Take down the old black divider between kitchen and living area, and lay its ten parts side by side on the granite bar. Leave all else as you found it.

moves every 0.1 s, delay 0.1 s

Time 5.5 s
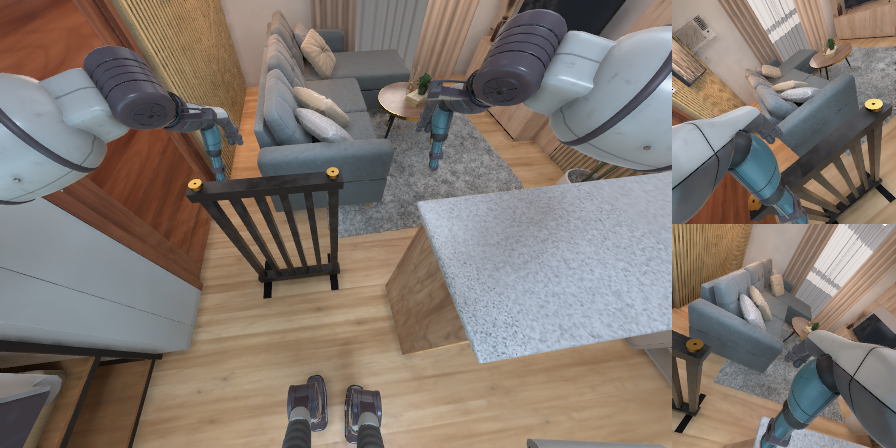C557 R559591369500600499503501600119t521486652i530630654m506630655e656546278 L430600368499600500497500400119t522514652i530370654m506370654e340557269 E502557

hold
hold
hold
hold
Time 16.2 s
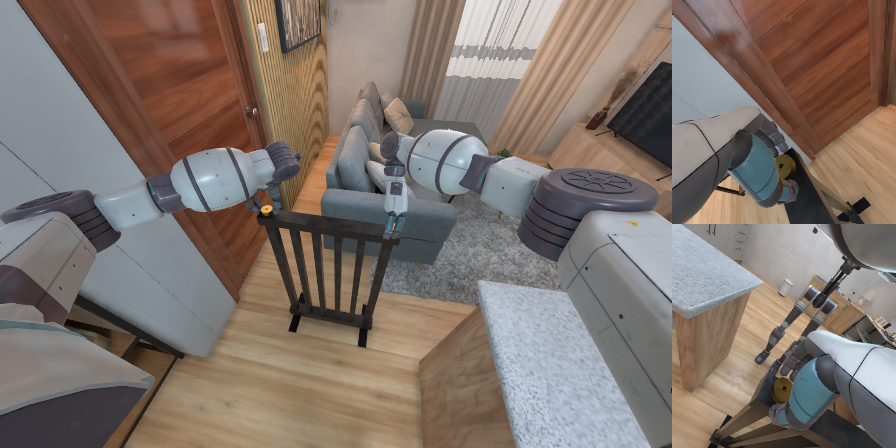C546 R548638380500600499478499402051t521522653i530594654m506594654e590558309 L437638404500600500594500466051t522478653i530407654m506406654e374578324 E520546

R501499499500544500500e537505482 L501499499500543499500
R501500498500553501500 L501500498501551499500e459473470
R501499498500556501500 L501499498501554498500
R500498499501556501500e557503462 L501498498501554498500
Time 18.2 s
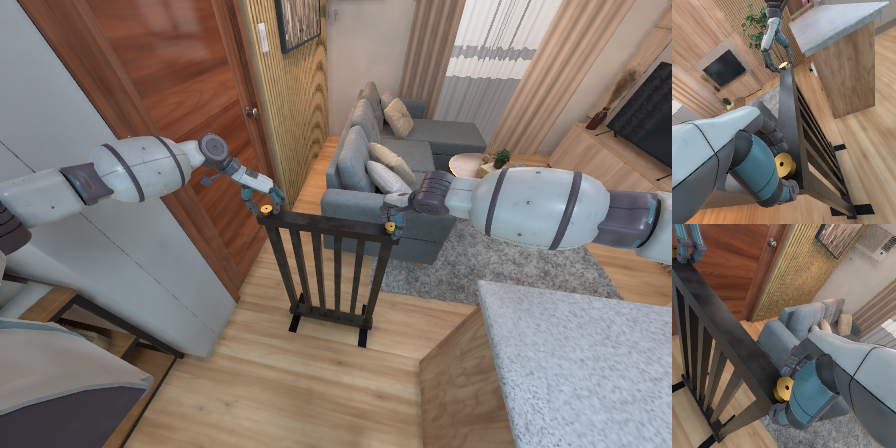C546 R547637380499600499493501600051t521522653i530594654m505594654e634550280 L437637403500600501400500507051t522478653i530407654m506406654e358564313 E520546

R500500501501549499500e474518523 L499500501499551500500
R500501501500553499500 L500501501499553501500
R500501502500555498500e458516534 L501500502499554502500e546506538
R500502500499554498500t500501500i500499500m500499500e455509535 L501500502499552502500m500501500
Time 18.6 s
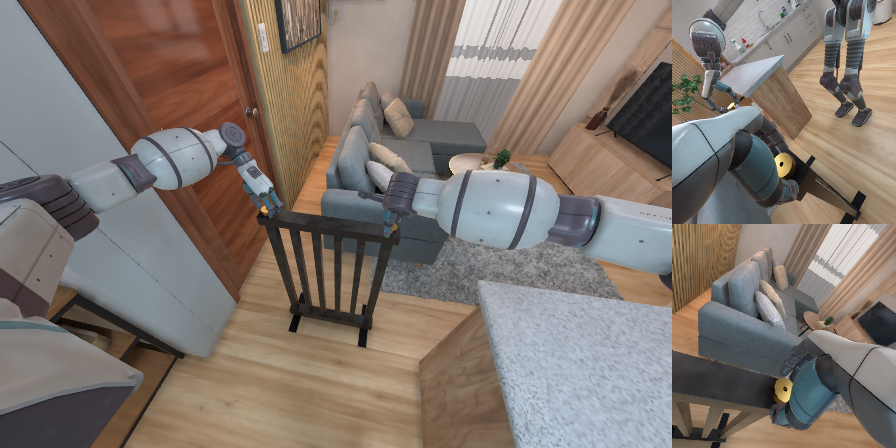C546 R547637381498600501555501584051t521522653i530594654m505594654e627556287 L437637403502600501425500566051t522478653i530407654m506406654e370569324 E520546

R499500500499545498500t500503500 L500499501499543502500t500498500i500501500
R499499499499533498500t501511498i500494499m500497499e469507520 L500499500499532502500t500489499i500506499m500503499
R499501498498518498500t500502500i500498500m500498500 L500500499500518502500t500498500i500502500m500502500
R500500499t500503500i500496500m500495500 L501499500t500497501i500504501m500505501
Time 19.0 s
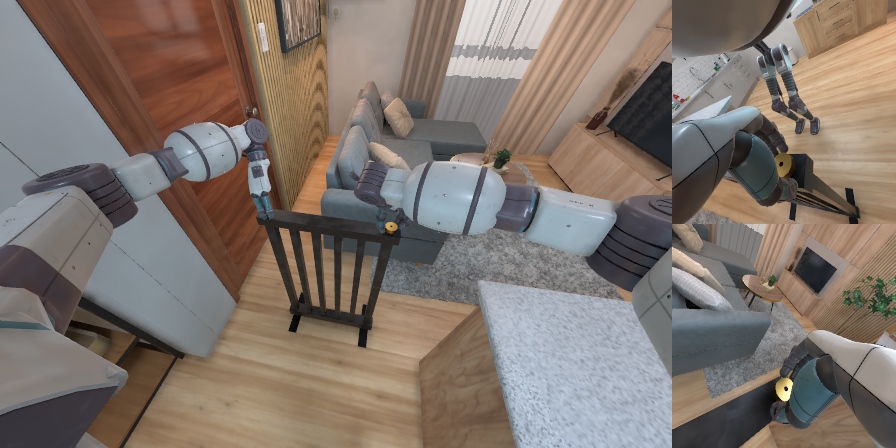C546 R547637380499600501592501540042t522528652i530590654m505592654e612561297 L437638403502600500471501596043t522473652i530410654m506408654e383569334 E520546

Rt499503501i500495501m500492501 Lt500497501i500505501m500508501
Rt500508501i500491501m500490501 Lt500492500i500509500m500510500
R500500500t500507500m500493500 L500500500499500501500t500490500i500506500m500506500
Rt501513497i500493498m500498498 Lt500495499i500504499m500502499
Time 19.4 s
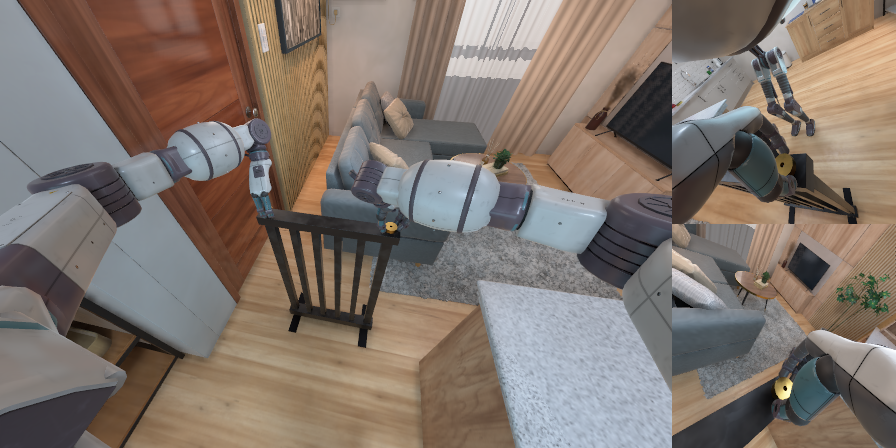C546 R547637381500600500592500538035t521529654i530586655m505584655e610561299 L437637404500600500473500596035t522471653i530415655m506416655e384569335 E520546

Rt503528491i500484494m501495496 Lt501480494i500513496m500506497
Rt504538486i500478492m501491495 Lt503466488i500522492m500511495
Rt504535487 Lt504462486i500525491m500513495
R500499500500498500500t504537487i499473492m500486496 L500500500500498500500t504462487i499525492m501514496
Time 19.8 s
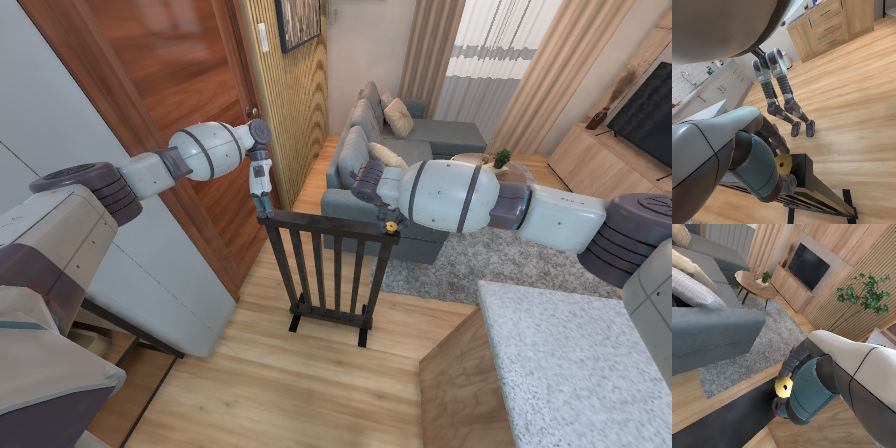C546 R547638380500600500592500539032t522533653i531587654m506585654e610561298 L437637403500600500473500596032t522468653i530416654m505416654e385569335 E520546

R500499500500489500500 L500500500500489500500t504463487i499525492m501514495
R500499500500477500500 L500500499500478500500
R500500499500462500500t504537486e530484481 L500500499500464500500e474499482
R499500498500451500500 L500500499500453500500
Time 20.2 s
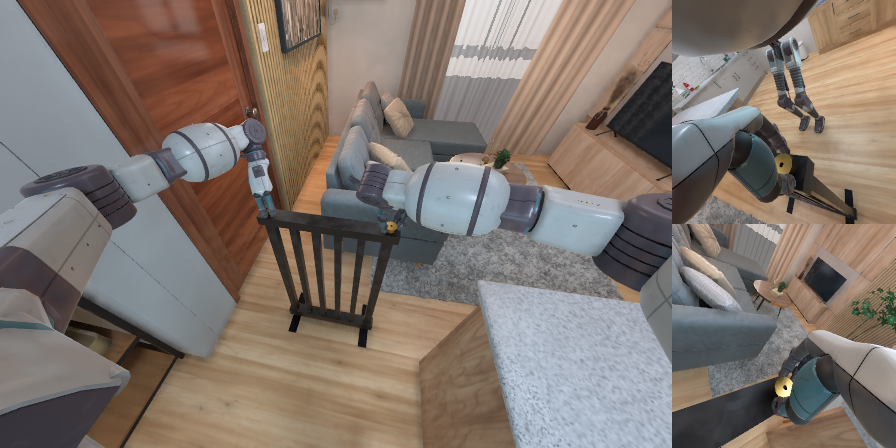C546 R547638381500600500581500558032t522533653i530586655m505584654e613559296 L437637403499600500453500588031t520469653i531417654m505417654e382570333 E520546

R499500498500445501500e541482469 L501500499500447499500
R499500498500445502500e539483468 L501500499500446499500
R499500498500447502500 L501500499501446499500
R499500498500450502500e524484477 L501500499501448499500t506462486m501512496e458482461
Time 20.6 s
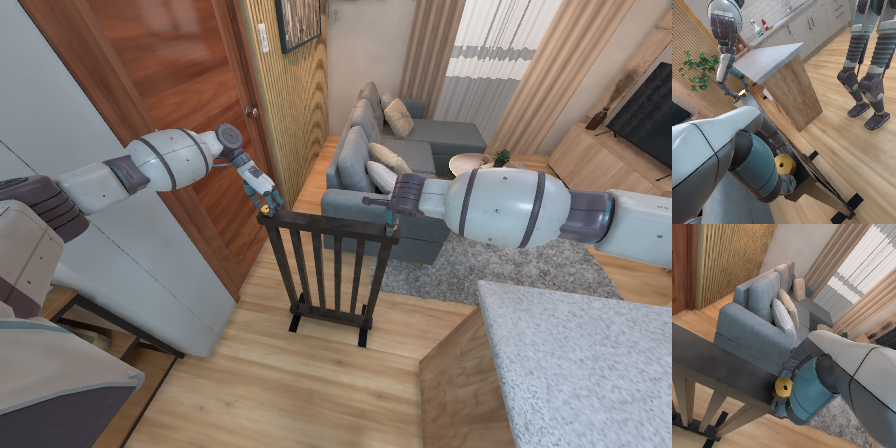C546 R547638380502600499510501600032t522533653i530586655m505583654e631550283 L437638403498600499403498524031t520469653i531418654m505417654e363567318 E520546

R499500499500456502500 L501500499501452498500
R499501500500462502500e508481493 L501500500501456498500
R499501500500468502500 L502500500501461498500
R500500500499472501500 L502500500501465499500
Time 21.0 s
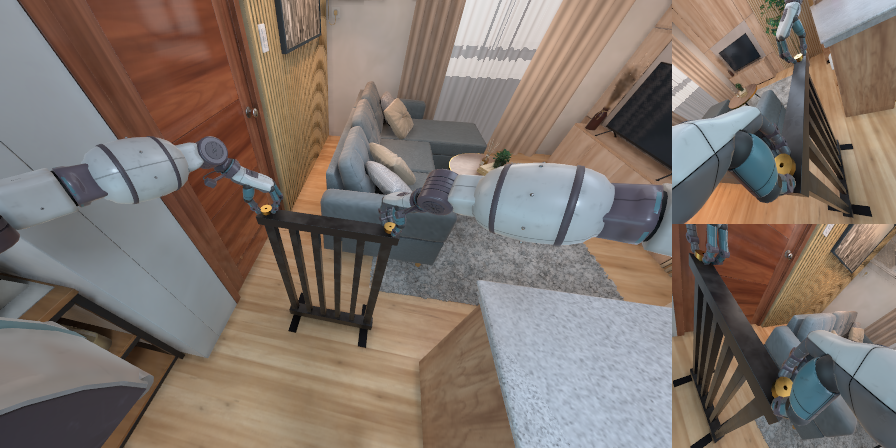C546 R547637380501600500459500591032t522533653i530586655m505583654e635544280 L437637403499600499406498467031t520469653i531418654m505417654e353561308 E520546

R500500500499475501500 L502500499501468499500t508461486
R499500501500476501500 L502501499501470500500
R500501500499476501500 L502501500501472500500
R500501500499474500500 L502501500501473500500
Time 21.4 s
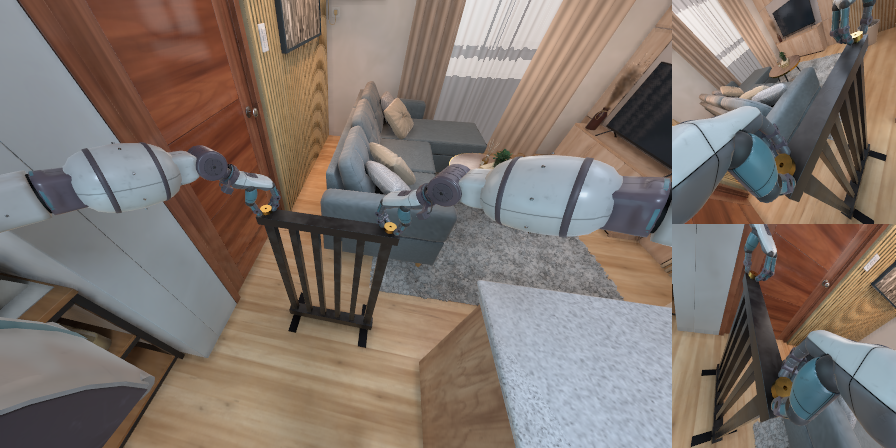C546 R547637380501600501430500571031t522532653i530586655m505583654e635542280 L437637403499600499430499429031t520469653i531418654m505417654e348556302 E520546

R500501500499470501500 L502501500500472500500
R500501500499466501500 L501501500500470500500e501498502
R500501500499461500500t502538486m502489496e481537513 L501501501500466500500
R500501500499456500500 L501501501500463501500
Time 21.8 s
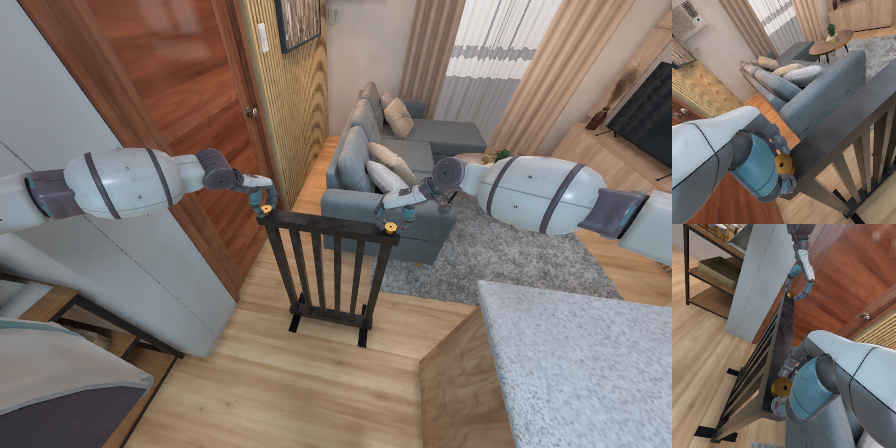C546 R547637380500600501404500526031t523532653i530586655m505583654e631557282 L437637404500600499471499404031t521469653i531417654m505417654e347556302 E520546

R500501500499451500500 L501501501500457501500
R500501501499447499500e453507537 L500502501500452501500
R500501501499445498500 L500502502500448501500
R500501501498445498500e442491541 L500502502500446502500
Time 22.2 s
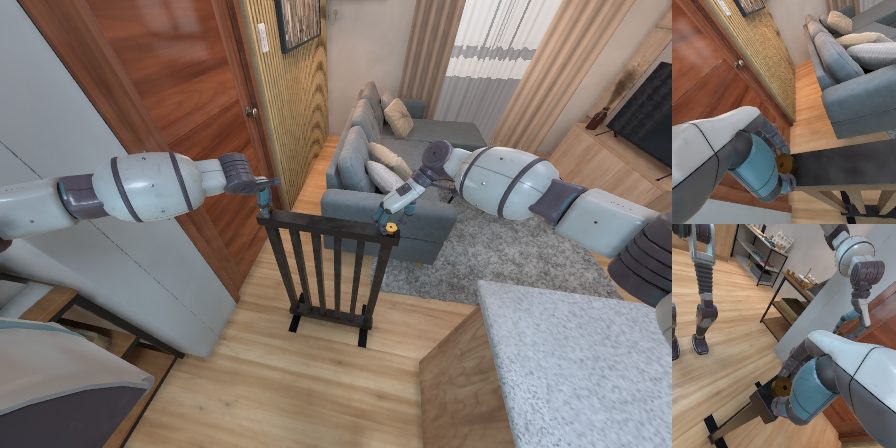C546 R548637380499600502411500455032t522533653i530586655m506584654e614563295 L438637404502600500536499407031t521469653i531417654m506417654e355564310 E520546

R500502501498444498500e441487538 L500502501499446502500
R500501501499445498500 L500501501499447502500t508461486
R500501500499453497500e457490522 L500501501498454502500
R500501500499464497500 L500501501498465502500
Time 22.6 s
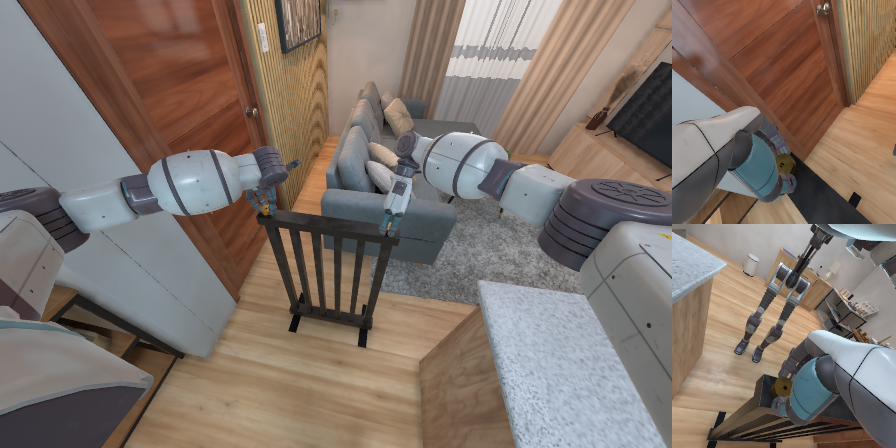C546 R547637380497600501459500409032t522533653i530586655m506584654e598560306 L438637404502600501586499449031t522469653i531417654m506417654e366572320 E520546

R501501500499479497500 L500501500499480502500
L500501500499492502500
R501501499500498498500
hold
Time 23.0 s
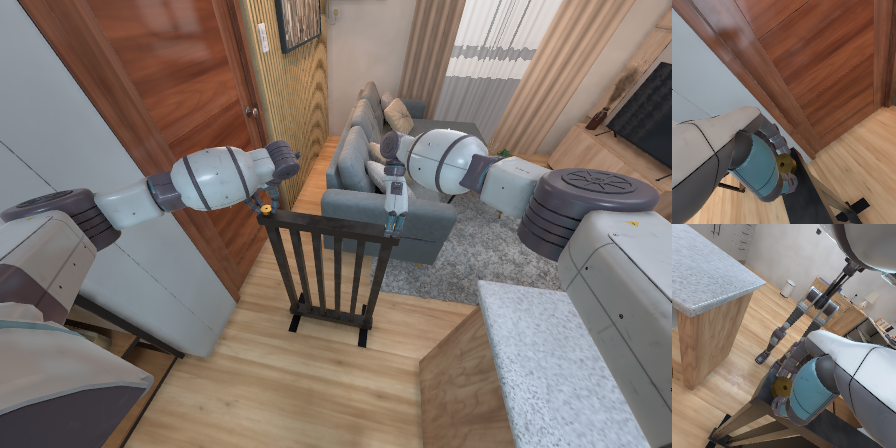C546 R548637380499600500483500401032t522533653i530586655m506584654e590558310 L438637404500600500596500472031t523469653i531417654m506418654e375577325 E520546

R501501500 L500501500
Rt502532489i499477493m500490496 Lt504467489i498521493m501510497
Rt501514497i499490498m500496499 Lt502486497i499509498m500504499
Rt500499500i500501500m501500500 Lt500501500i501500500m500500499
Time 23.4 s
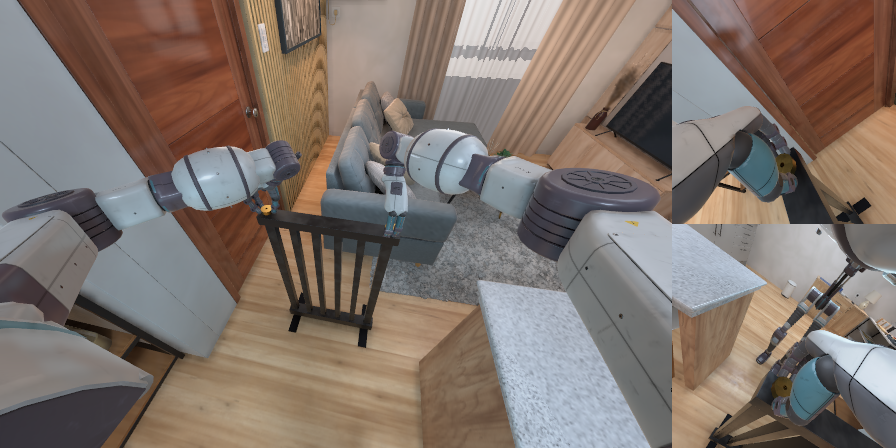C546 R548637380499600500484500401032t522532653i530586655m506584654e590558310 L437637404500600500596500472032t523469653i530417654m506417654e375577325 E520546

Rm500501500 Li501499500m500499500
Rm500501500
Rt500500499i500501500m500501500 Lt500500499i500499500m500499500
Rt500499500i500502500m500502500 Lt500501500i500498500m500498500
Rt500494500i500506500m500506500 L500501500t500505500i499494500m500493500
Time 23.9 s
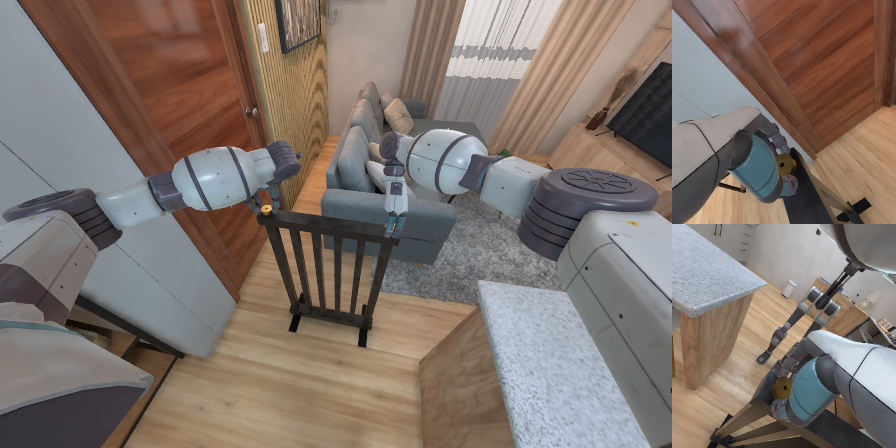C546 R548637380500600500484500401037t522529653i530588655m506586655e590558310 L437637404500600500596500472036t523472653i531415655m505416654e375577325 E520546

Rt500491500i500508500m500509500 Lt499508500i499490500m500490500
Rt500493500i500505500m500506500 Lt499506500i499493500m500493500
Rt500497500i500501500 Lt499502500i499497500
Ri499498500 Lt499499500
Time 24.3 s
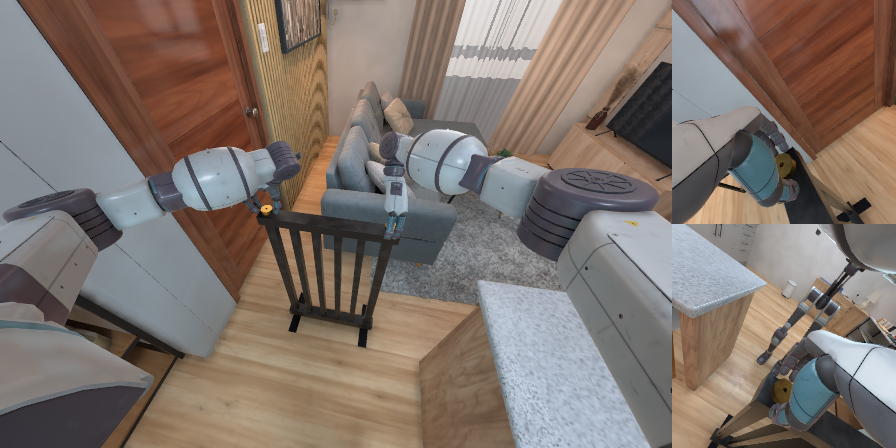C546 R548637380500600500484500401052t521522653i530595655m506594655e590558310 L437637404500600500596500472052t522479653i530406655m505407654e375577325 E520546

R500500500500501500500t500501500
R500501500500509500500 L500500500500509500500
R500501500500520500500e513503494 L500500500500520500500
R501500499500535500500 L500500499501534499500e472481482
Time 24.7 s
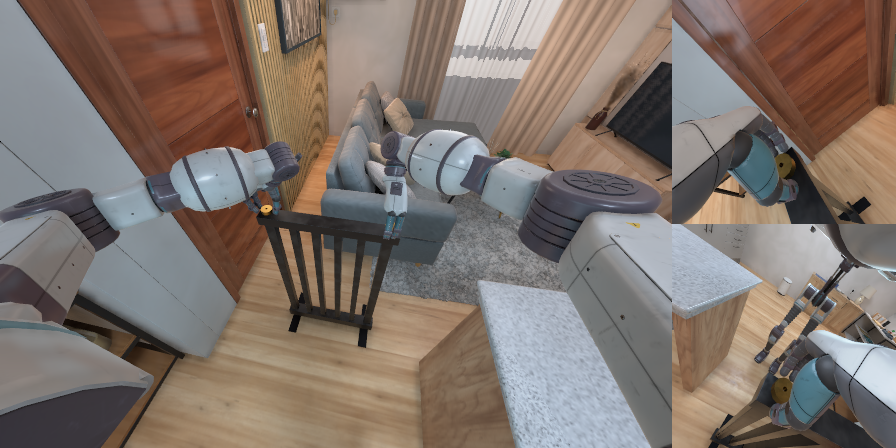C546 R548638380500600500476500403051t522522653i529593655m506594655e591558309 L437638404500600500593500464050t522477653i530407655m505407654e374577324 E520546

R500499498500547500500 L501499499501546499500
R500499498501554501500e552507472 L501498498501552499500
R500501498501556502500 L501500497500554499500
R501499499501556502500e558502462 L500500498500554498500
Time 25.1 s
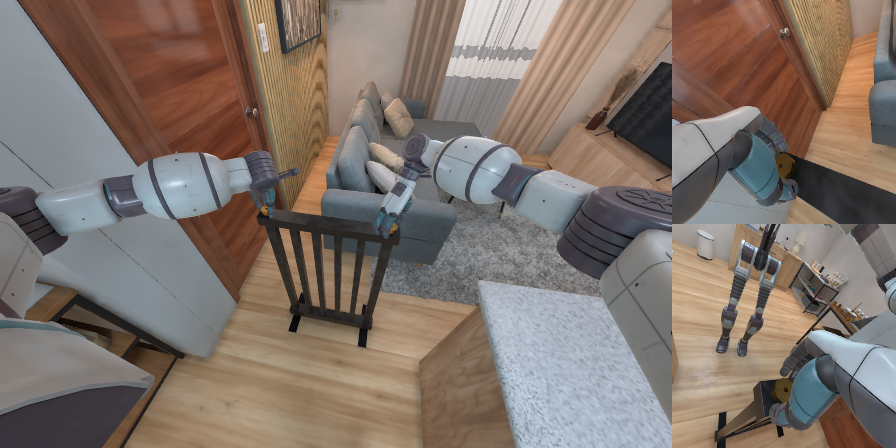C546 R547638380502600500415502448050t522523653i529593655m506594655e610561299 L438638404498600499544500410050t522477653i530407655m505407654e358566313 E520546

R500498500501555502500 L500498499501553497500
R499498500501552502500e547492463 L499499499501547497500
R498499499501548503500 L499499499501542497500
R499499499502542502500e530480474 L499499501501536497500
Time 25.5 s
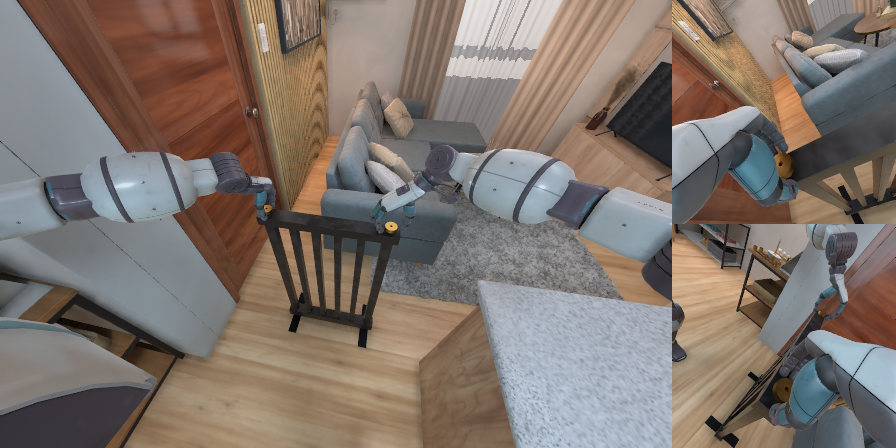C546 R547637380502600499402502519050t522523653i529593655m506594655e628557285 L438637403498600499477499403050t522477653i530407655m505407654e348558303 E520546

R499500500502537502500 L499499501501532498500
R499499501502533501500e514470489 L499499501500529498500
R499502499501530501500 L499501500499527499500
R498499500501526501500 L500500501500527499500
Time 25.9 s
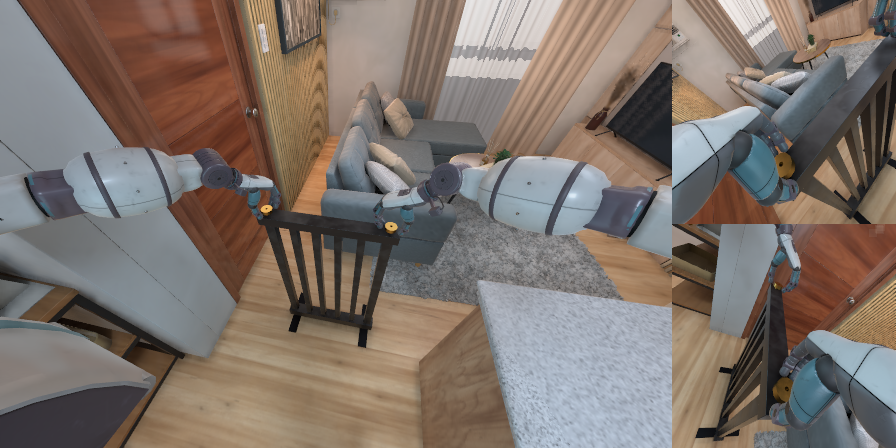C546 R547638380501600499420501559050t522523653i529593655m506594655e634549281 L437638403499600500442499419050t522477653i530407655m505407654e347556301 E520546

R499498500501524501500e500472501 L500499501500527499500
R499500500501524500500e500484500 L500500500500529499500e507503509
R500500500501525500500 L500499500500531499500
R500501500500528500500e503517496 L500499501499535499500
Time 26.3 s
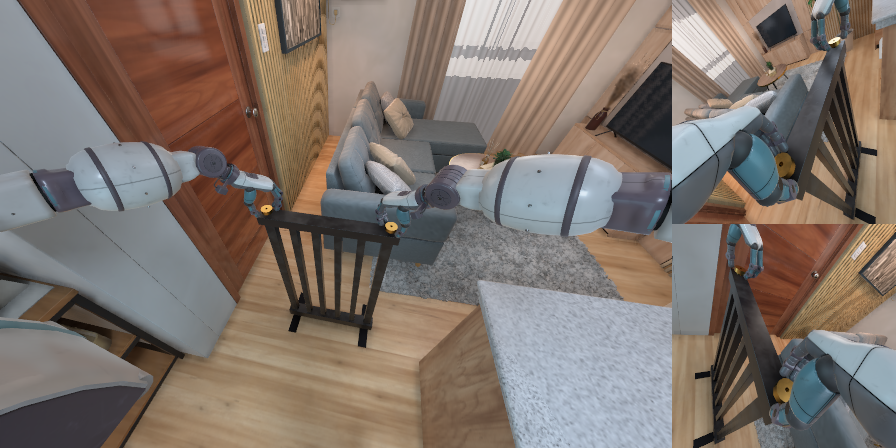C546 R547638380500600500446500584050t522523653i529593655m506594655e634539281 L437638403499600501414500448050t522477653i530407655m505407654e349557303 E520546

R500501500500532500500 L500500501499539499500
R500501502501537499500 L500500501499543500500
R500499503501541499500 L500500501499546500500
R500500501500545499500e481518518 L500500501499549500500e537516537
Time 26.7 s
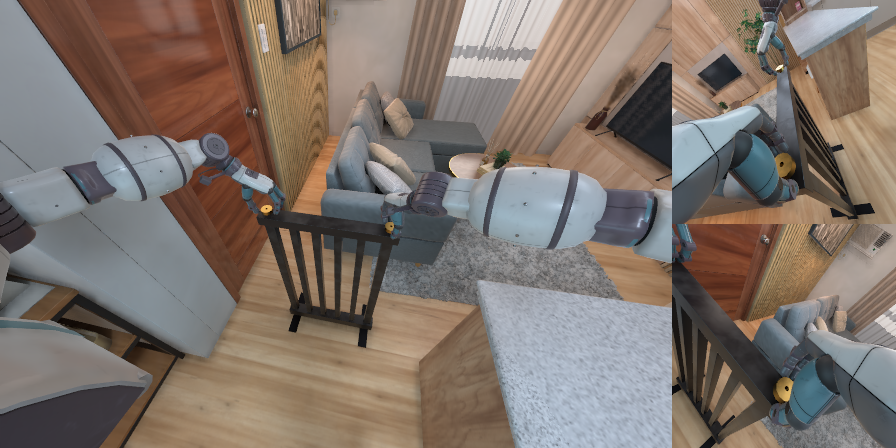C546 R547638380499600500491500600050t522523653i529593655m506594655e634547280 L437638403500600501400500503050t522477653i530407655m505407654e355563311 E520546

R500501501500550499500e472515526 L500500502499552500500
R500500501500554498500 L500500502500554501500
R500500501500556498500e457513534 L501500502500554502500
R500501500499552498500t500502500i500498500m500498500e456507533 L500500501499550502500
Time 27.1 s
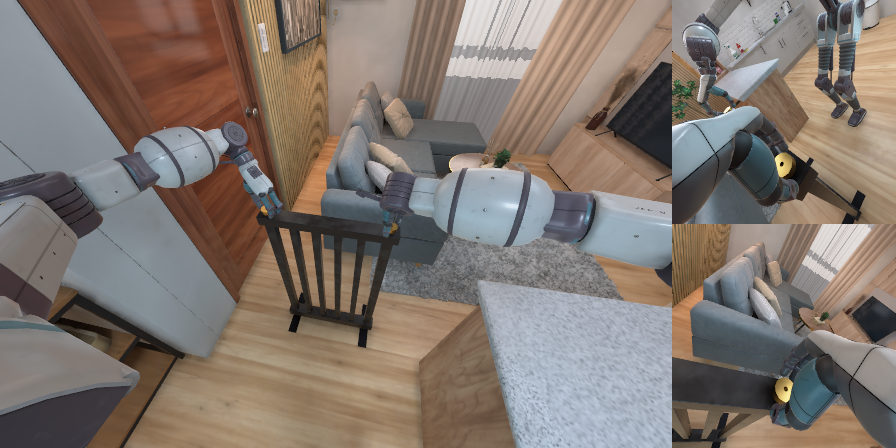C546 R547638381498600501567501574050t522523653i529593655m506594655e621556291 L437638403502600501436500576050t522477653i530407655m505407654e375569328 E520546

R499500500499541498500t500504500i500496500 L500499501499540502500t500495500i500503500m500501500
R499501499498528498500t500500501i500498500m500499500e473508517 L500500500499528503500t500499500i500501500m501500500
R499500498499514498500t500502500i500496500m500497500 L501499500500514503500t500497500i500504500m500504500
Rt500505500i500494500m500494500 Lt500495500i500506500m500507500
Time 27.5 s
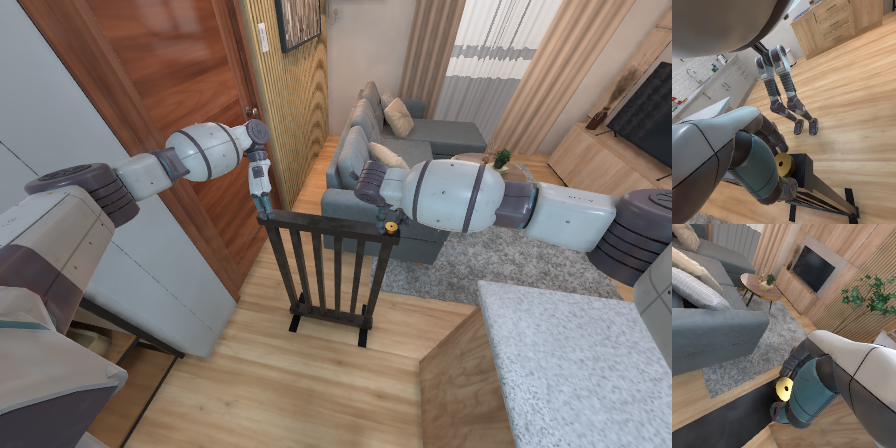C546 R547638381499600501592501540046t522524653i529590655m506592655e612559298 L437638403501600500472500596047t522475653i530408655m506407654e384569334 E520546

Rt500509500i500491500m500490500 Lt500491500i500509500m500510500
Rt500511500i500497500m500489500 Lt500489500i500510500m500511500
R500501500t500506499i500495499m500499499 Lt500496499i500503499m500501500
R500501500499500500500t502520494i500485495m500497497 Lt501484496i500510497m500502498
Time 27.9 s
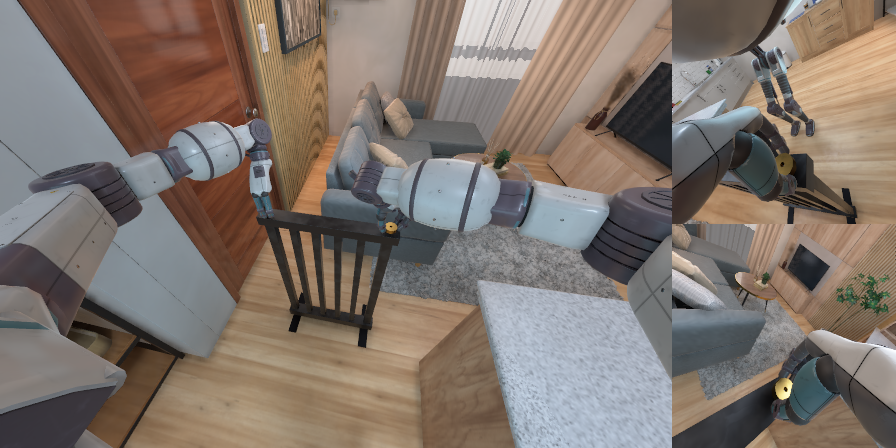C546 R547637381500600501592500539035t522529654i529586655m506584655e610558299 L437637404500600500473500596035t522471654i530415655m505416655e385569335 E520546

Rt503529490i500479493m500494496 Lt502471491i500517494m501505497
R500500500500496500500t502525492i500482494 L500500500500496500500t503469490i500521494m501508497
R500500500500486500500t503528492i499479494m500491498 L500500500500486500500t503468489i499522493m501509497
R500500500500473500500t503530491i499477493m500490497e521488488 L500500499500474500500i499522493e483498489
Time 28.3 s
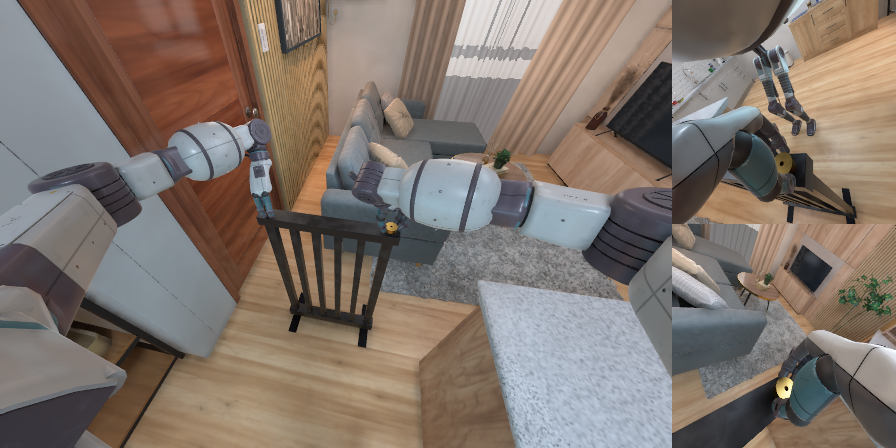C546 R547638380500600500590500543032t522532652i530585654m506584653e610558299 L437638404499600500469500595032t521467653i531415654m506415654e384569335 E520546

R500499499500458500500t503532490i499476493m501489497 L500500498500460499500t505464487i498527491m500513496
R499500498500449501500t503536487i500473491m501489496e540482472 L500500498500450499500
R499500498500445501500t503537487 L500500499500446499500t506464487
R499500498500445501500e537484469 L501500499500446499500e455489463
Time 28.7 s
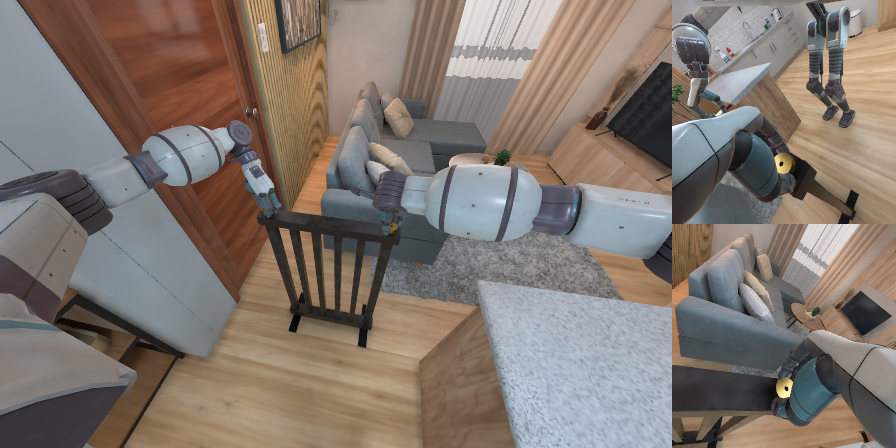C546 R547638381501600499541500591031t522532653i531583654m505584654e625551289 L437638403498600499415499553031t520468653i529416654m505417654e370568324 E520546

R500500498500448501500i498474491m501488496 L501500499500447499500
R500500498500452502500e521482480 L501500500501449498500
R500500499500458502500 L501500500501454498500
R500501500500464502500 L501500500501458499500
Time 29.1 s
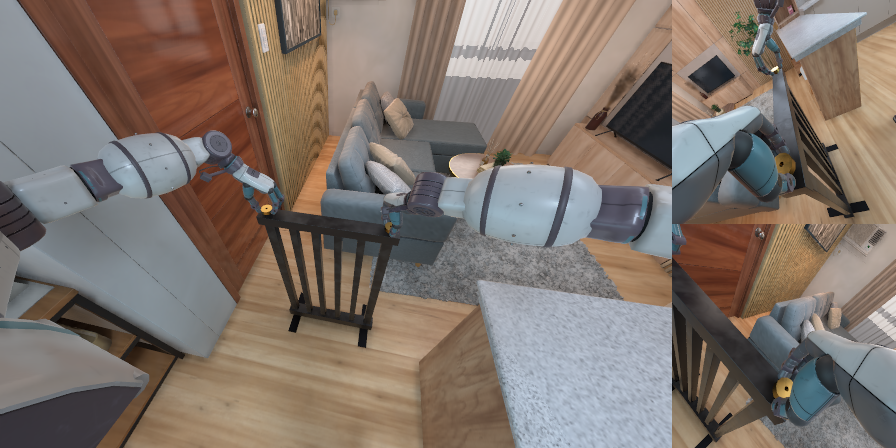C546 R547638380502600500480500598031t522532653i531583654m505583654e633546282 L437637404499600499400499492031t521468653i529416654m505417654e357563314 E520546

R500501500499469502500 L501500499501462499500
R501501500499473502500e498485502 L502500499501465499500
R500500501500475501500 L501501500501469499500
R500500501500476501500 L501501500501471500500
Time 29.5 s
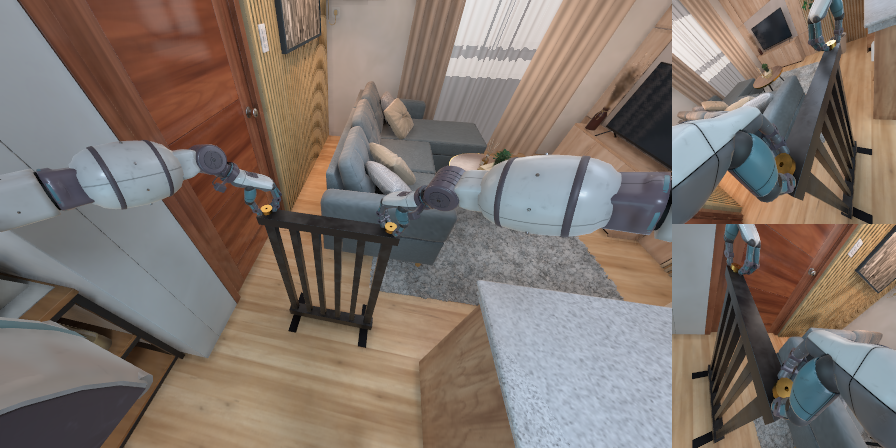C546 R547638380501600500437500578031t522532653i531583654m505583654e634538281 L437638404500600499422499438031t521468653i529416654m505417654e349557304 E520546

R500501501499475501500e502530498 L501501500501472500500
R501501500499473501500 L502501500501472500500t507462486i500525492
R501500500500469501500e495543501 L502501500501472500500
R501501500500465500500 L501501500500470500500
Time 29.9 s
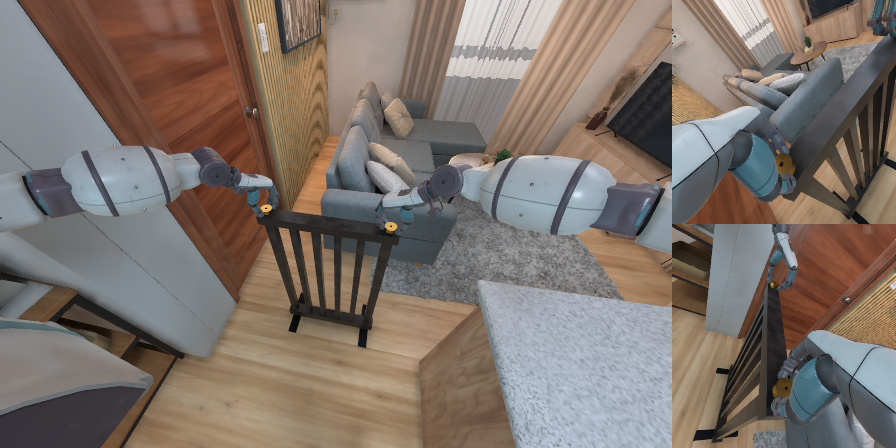C546 R547637380500600501412500548031t522532653i531583654m505583654e634551280 L437637404500600499452500412031t521468653i530416654m505417654e347556301 E520546

R500501501499460500500 L501501501500466500500
R500501501499456500500e470520525 L501501501500463501500e509509511
R500501501499452500500 L501502501500457501500
R500501501499448499500e453506538 L501502501500451501500
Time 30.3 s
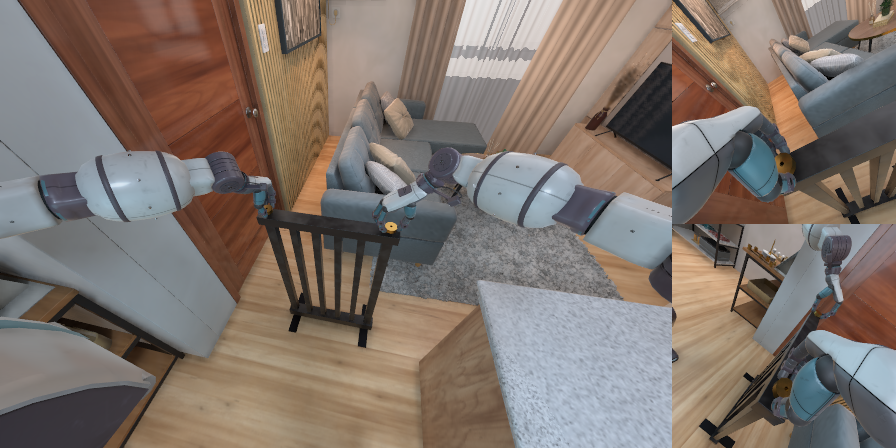C546 R548638380499600501401500489031t522532653i531583654m505583654e623561289 L438637404501600499504499400031t522468653i530416654m505417654e350559305 E520546

R500501501499445499500 L500502502500448502500
R500501502499444499500e442495539 L500502502499447502500e536526535
R499501502498444498500e440487537 L500502502499446502500
R499501501499446497500 L500501501499447502500
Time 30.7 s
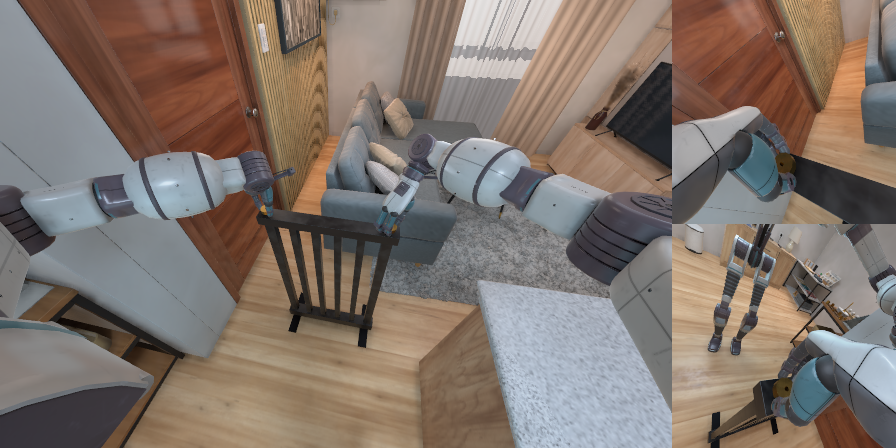C546 R548637380498600501438500421031t522532653i531583654m505583654e602560304 L437637404502600501571499430031t522468653i531416654m505417654e363569318 E520546

R499501501499455497500e459489521 L500501500499456502500
R500501501499467498500 L501501500498468502500
R501501500499482498500 L501501500498483502500
hold
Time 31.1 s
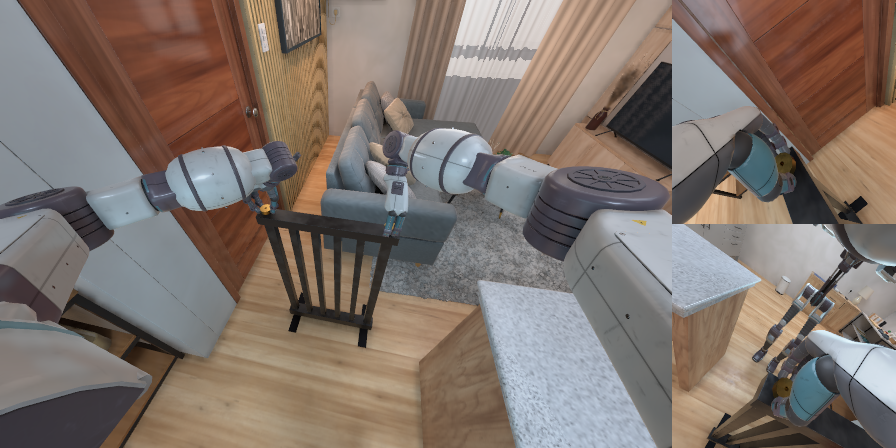C546 R548637380498600500483499401031t522532653i531583654m505583654e590557309 L437637404501600500596499471031t522468653i531416654m505417654e374576325 E520546

L501501500500499501500
hold
hold
Rt501528491i499480494m501492497 Lt504471491i499520494m501508497
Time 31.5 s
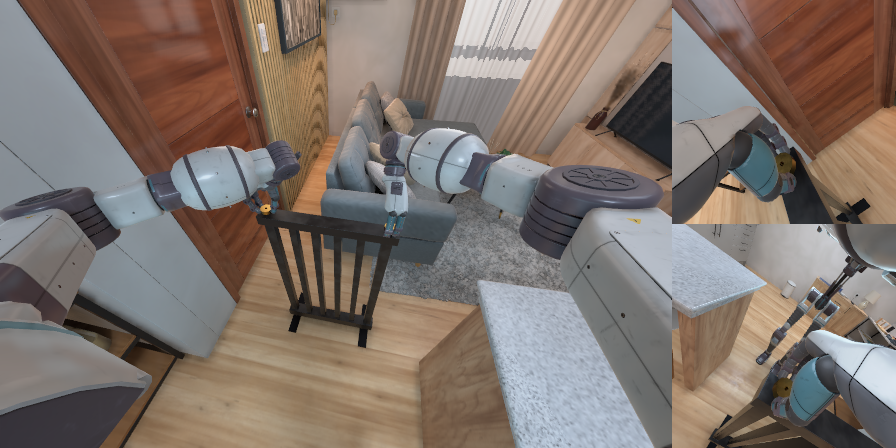C546 R548637380500600500484500401031t522532653i531583654m505583654e590556310 L437637404500600501596500472031t522468653i531416654m505417654e375576325 E520546

Rt500510498i499493498m500497499 Lt501490498i499507498m500503499
Rt500499500i500501500m500501500 Lt500501500i500499500m500499500
hold
Rm500501500 Li500499500m500499500
Rt500500499i500501500m500501500 Lt501500500i500499500m500499500
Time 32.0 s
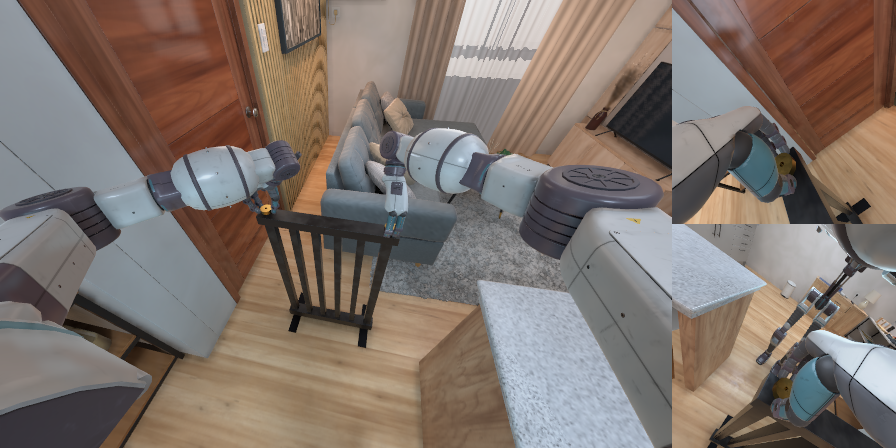C546 R548637380500600500484500401035t522529653i531585655m505585654e590556310 L437637404500600501596500472035t522470653i531414654m505415654e375576325 E520546

Rt500498500i500503500m500503500 L500501500t500502500i500497500m500497500
Rt500494500i500507500m500507500 Lt500507500i500493500m500492500
Rt499491500i499509500m501509500 Lt500509500i500492500m501491500
Rt499494500i499506500m501506500 Lt500506500i499495500m501495500
Rt499498500i499502500m501502500 Lt500502500i499499500
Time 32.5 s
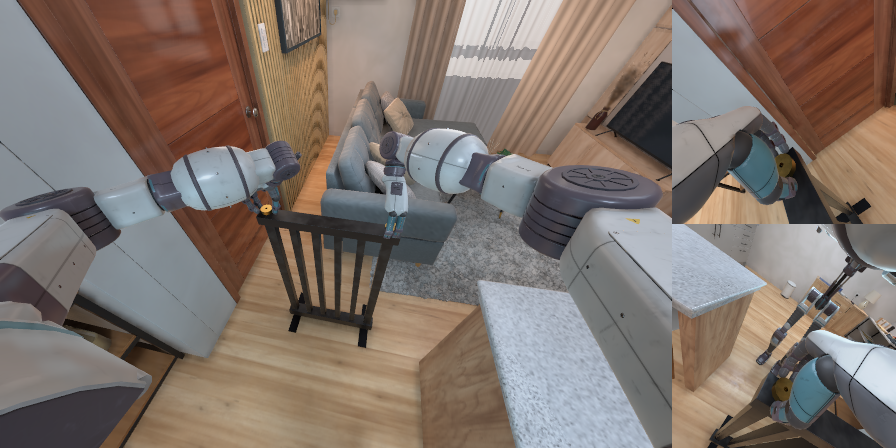C546 R548637380500600500484500401049t522523653i530593655m505593654e590557310 L437637404500600500596500472050t522477653i531407655m505407654e375577325 E520546

hold
R500500500500502500500 L500500500500502500500t500499500
R500500500500511500500 L500501500500511500500m500500501e492492496
R500500500500523500500 L500501500500522500500
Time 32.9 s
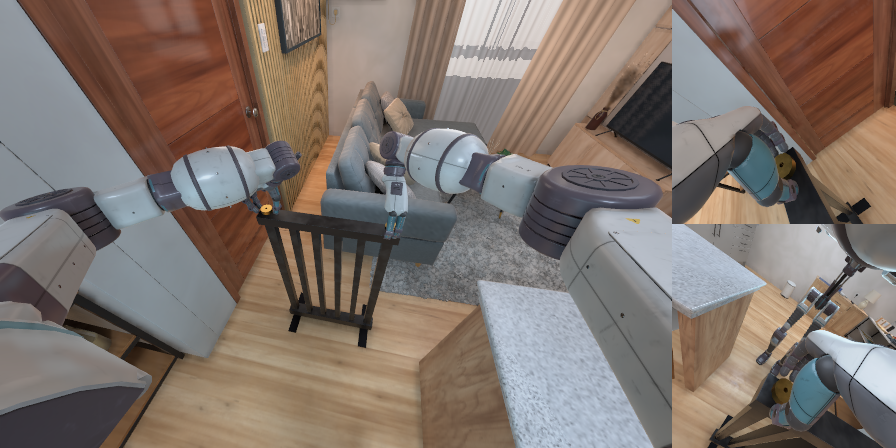C546 R548637380500600500483500402051t521522653i530593655m506593654e590557310 L437637404500600500596500471051t522478653i530407654m506407654e375576325 E520546

R500500499501538500500e530505486 L500499499500536499500
R501501498501549500500 L501499498500547499500
R501499498501555501500e554505471 L500499498501553499500
R500499499500556502500 L501499498501554499500
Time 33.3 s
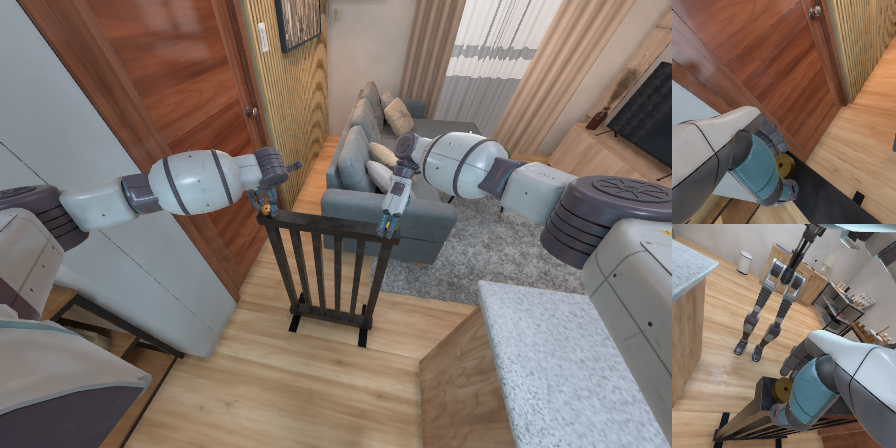C546 R548638380502600500431501428051t521522653i530593655m506593654e606559301 L438638404499600499565500424050t522478653i530407654m506407655e361568315 E520546

R500498500501557502500e556499462 L500499498501554498500
R500499499501556502500 L500500498500552498500
R500498499501551502500e546488464 L498499499501546497500
R499500499501547502500 L498500499501540497500
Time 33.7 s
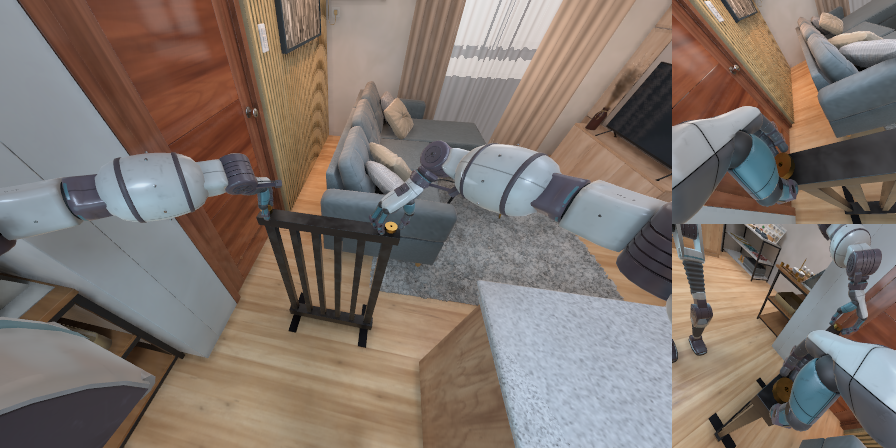C546 R547638380502600499400502499051t521522653i530593655m506593654e626557287 L438638404498600499495499400050t522478653i530407654m506407655e349559304 E520546

R498500500502541502500e527477478 L498500500501535497500
R498499500502536502500 L499499501500532498500
R499499500502532501500 L499500501500529498500
R500500500501528501500e504465498 L499500501500527499500
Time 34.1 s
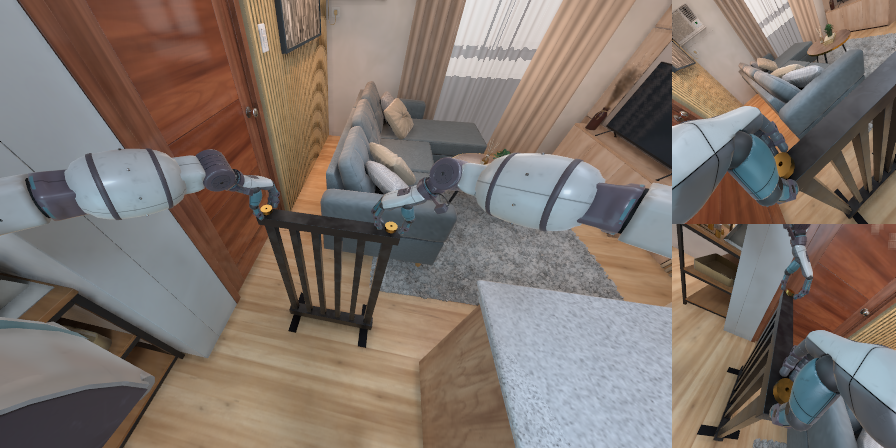C546 R547638380501600499415501553051t521522653i530593655m506593654e633546281 L438637403499600500448499415050t522478653i530407654m506407655e347556301 E520546

R499499500501525501500 L499500501500526499500e503498505
R499499500501523501500e498475501 L500500501499527499500
R499499500501523500500e502496497 L500499501500529499500
R500502500500524500500 L500501500500532499500
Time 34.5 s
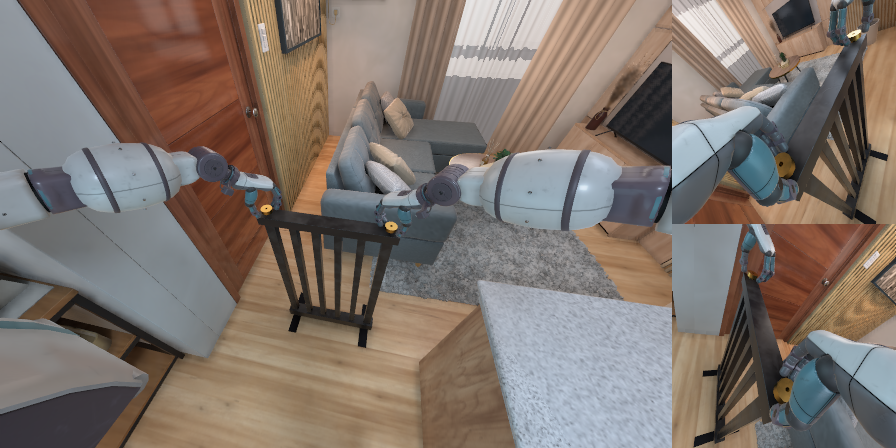C546 R547638380500600500440500580051t521522653i530593655m506593654e634537281 L438638403499600500420500441050t522478653i530407654m506407655e349556304 E520546

R500501501500528500500e506526494 L500500501500536499500
R500499501501532499500e504534495 L500499501499540500500
R501500501501538499500 L499500500499544500500
R501499502501542499500e489522510 L500500501499547500500
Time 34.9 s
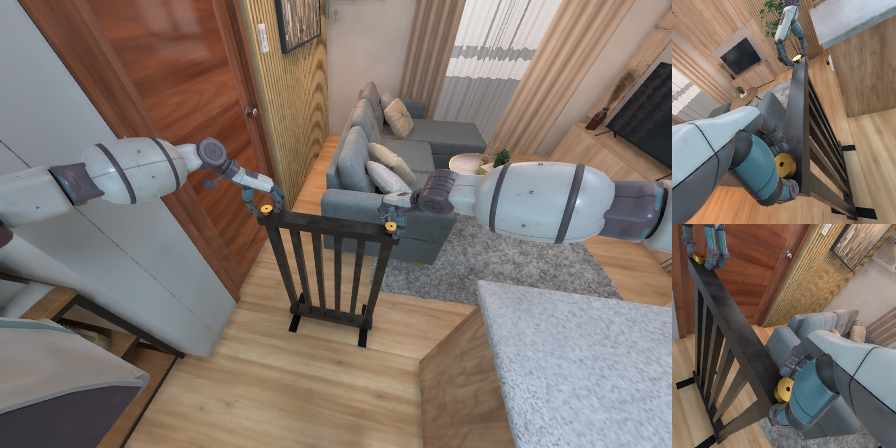C546 R547638380499600499478501597051t521522653i530593655m506593654e634548280 L437638403500600501401500490050t522477653i530407654m506407655e356562312 E520546

R501500502500547499500 L499501501499549500500
R500501502500552498500e470516527 L500500502499552501500
R500500502500555498500e462515533 L500500502499554502500
R499500501500556498500e456510535 L500500502499554502500e546504537
